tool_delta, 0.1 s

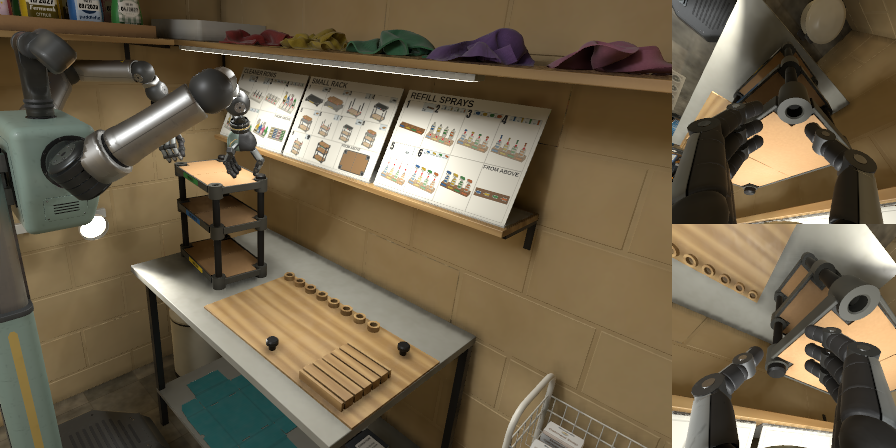R -274 405 1446, 5 96 26, -99 1 16, 48, tips 0 -33 145, 23 32 147, 0 32 147, -23 32 146. L -566 418 1662, 26 96 -2, 12 -2 99, 48, tips 0 33 145, 23 -32 147, 0 -32 146, -23 -32 147. Base. Camera 1619, 2 37 93, 100 -6 0

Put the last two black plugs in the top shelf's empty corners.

R510488501500501502501t500499500i500500500m500499500r500500500 L531457502502500501501t500499500i500501500m500500500r500500500 B500500500
